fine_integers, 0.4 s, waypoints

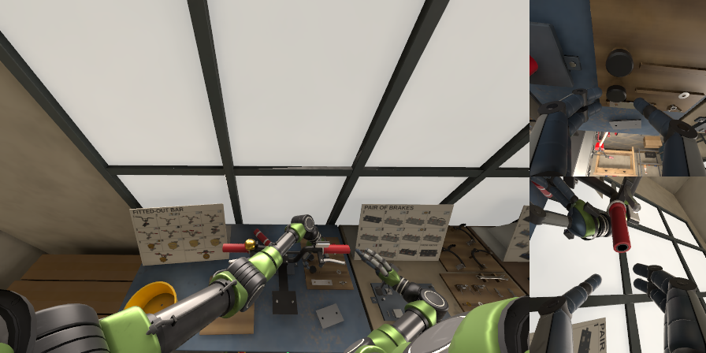R 412 -390 997, 59 73 35, -49 -2 87, 43, tips 0 -31 146, 12 29 147, -12 29 146. L 424 -227 840, -40 0 -92, 0 -100 0, 44, tips 0 31 146, 12 -30 146, -12 -30 146. Base. Camera 115 -2 1703, 72 1 -69, 1 -100 0
41221,-39023,99663,2195,14218,17872,4310,0,-3084,14568,1152,2931,14669,-1151,2941,14647,42419,-22718,84044,-30767,50,6338,4384,0,3126,14565,1152,-2969,14611,-1151,-2967,14629,0,0,0

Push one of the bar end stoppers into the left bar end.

41232,-39029,99660,2195,14228,17866,4335,0,-3115,14564,1151,2968,14676,-1152,2929,14635,41363,-22648,81708,-30776,55,6226,4390,0,3120,14569,1152,-2979,14605,-1151,-2985,14628,-4,0,-1
